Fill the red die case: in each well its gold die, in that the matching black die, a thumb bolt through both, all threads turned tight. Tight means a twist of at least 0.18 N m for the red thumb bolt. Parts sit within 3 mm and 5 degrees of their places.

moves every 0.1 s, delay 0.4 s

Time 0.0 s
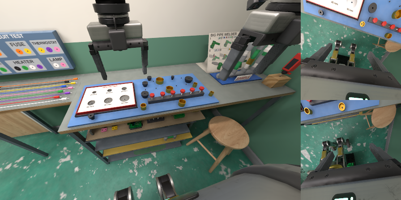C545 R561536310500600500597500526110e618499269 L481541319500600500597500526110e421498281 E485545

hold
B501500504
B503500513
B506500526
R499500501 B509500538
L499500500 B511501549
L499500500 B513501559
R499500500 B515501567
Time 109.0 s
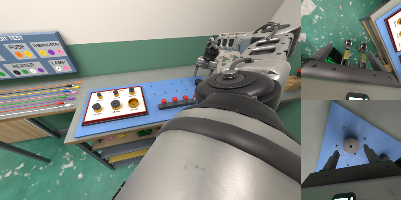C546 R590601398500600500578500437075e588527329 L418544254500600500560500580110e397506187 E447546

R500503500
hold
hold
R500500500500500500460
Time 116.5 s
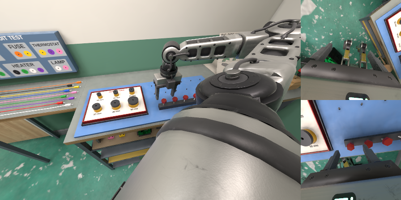C546 R521591344500600500596500528071e590524326 L418544254500600500560500580110e397506187 E447546

R500511499500507500500
R500515499500505500500
R500516500
R500513500
R500509500
hold
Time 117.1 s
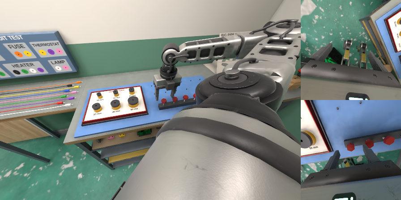C546 R521593344500600500597500523071e590524327 L418544254500600500560500580110e397506187 E447546

R500501500
hold
hold
R500500500500500500460
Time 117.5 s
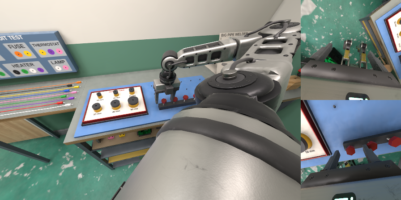C546 R521599344500600500598500521071e589524328 L418544254500600500560500580110e397506187 E447546

R500500500500500500460
R500500500500500500460
R500500500500500500468
hold
hold
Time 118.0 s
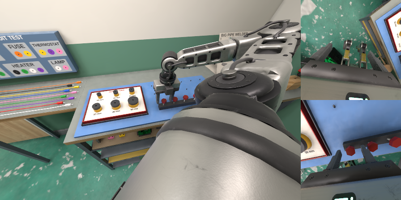C546 R521599344500600500598500521045e589524328 L418544254500600500560500580110e397506187 E447546

R499495500
R499486500
R496477501
R489470502500499500500
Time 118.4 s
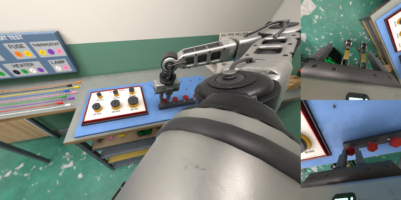C546 R521599344500600500598500521024e589524328 L418544254500600500560500580110e397506187 E447546

R475472504500498501500
R462481507500497500500
R454490509500497500500
R451495509500498500500
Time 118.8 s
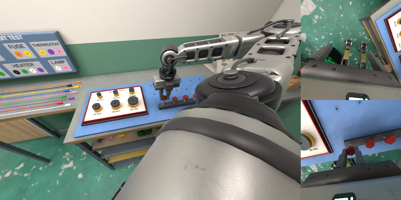C546 R520592344501600500598499521024e589524327 L418544254500600500560500580110e397506187 E447546

R451497508500498500500e452516528
R451498509500497500500e452511523
R452499509500497501500e453511517
R452499509501497501500e452512513
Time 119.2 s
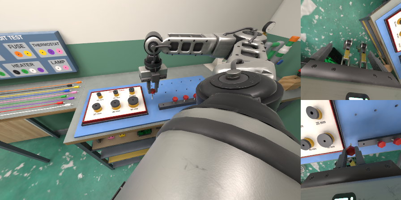C546 R501584348500600500597500526024e572533342 L418544254500600500560500580110e397506187 E447546

R452499508501497500500e449508510
R451498509500497500500
R451498509500497500500
R451498508501497501500
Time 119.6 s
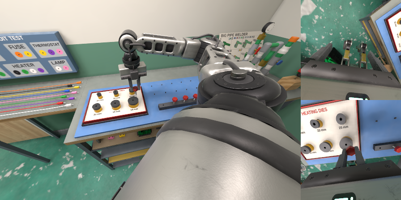C546 R479584352500600500595500530024e551539350 L418544254500600500560500580110e397506187 E447546

R452498508501498501500
R452498509500498501500
R454500509500497501500
R458501508501497500500
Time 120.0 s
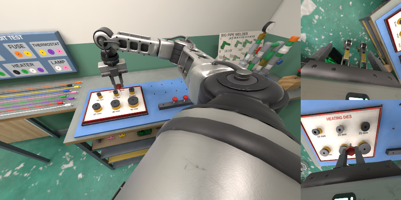C546 R458583356501600500594499534024e528540352 L418544254500600500560500580110e397506187 E447546

R465502507501497500500
R472504506501497501500
R481506504
R490506503500498501500
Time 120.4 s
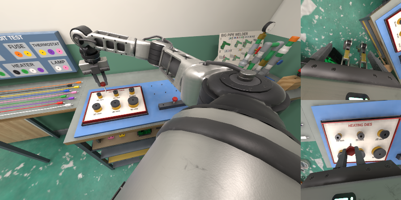C546 R438583359501600499593499538024e507539348 L418544254500600500560500580110e397506187 E447546

R496504502
R499502501
hold
hold
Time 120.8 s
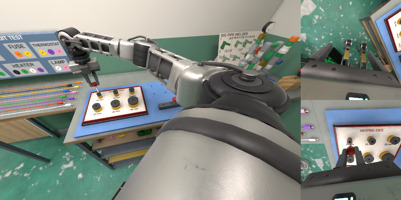C546 R429585361500600500591500541024e498538343 L418544254500600500560500580110e397506187 E447546

hold
R500500500
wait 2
R500502500
R501504500
R501506500
R500506500
R500509500
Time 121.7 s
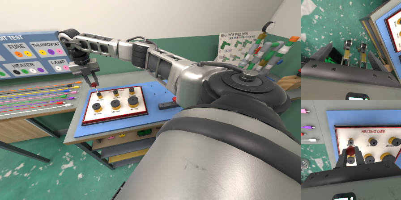C546 R428585361500600500591500541024e498538343 L418544254500600500560500580110e397506187 E447546

R500511500
R500513500
R500514500
R500514500
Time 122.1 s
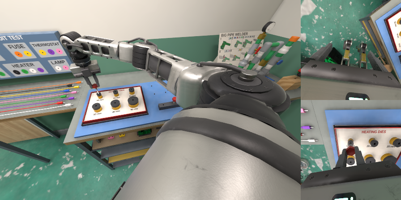C546 R428588361500600500591500541024e498539343 L418544254500600500560500580110e397506187 E447546

R499512500
R499509500
R500507500
hold
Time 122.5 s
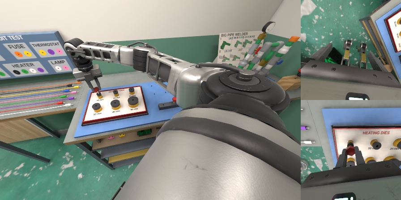C546 R428595361500600500591500541024e498543343 L418544254500600500560500580110e397506187 E447546

hold
hold
hold
R500500500500522500500
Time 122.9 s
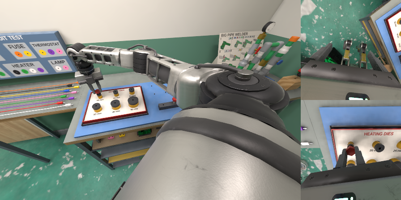C546 R428598361500600500591500541024e498544343 L418544254500600500560500580110e397506187 E447546

R500500500500545500500
R500500500500553500500
R500500500500553500500
R500500500500553500500
R500500500500553500500
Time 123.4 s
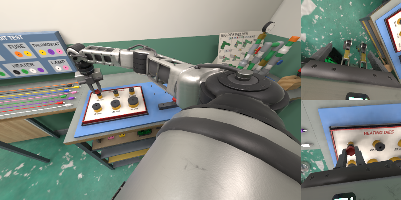C546 R428598361500600500598500520024e498544342 L418544254500600500560500580110e397506187 E447546

R500500500500554500500
R500499500500554500500
R500499500500553500500
R500499500500553500500
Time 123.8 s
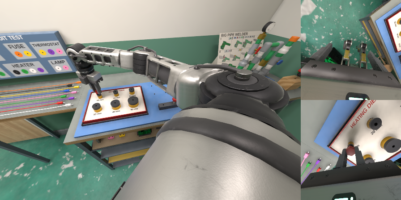C546 R428598361500600500582500443024e498545342 L418544254500600500560500580110e397506187 E447546

R501499500500554500500
R501499500500554500500
R501499500500553500500e499505498
R501499500500553500500
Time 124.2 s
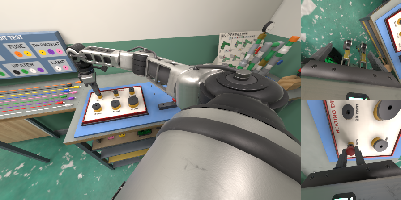C546 R428598361500600500525500403024e497546342 L418544254500600500560500580110e397506187 E447546

R501499499500554500500
R501499499500554500500
R500498499500553500500
R500498499500553500500
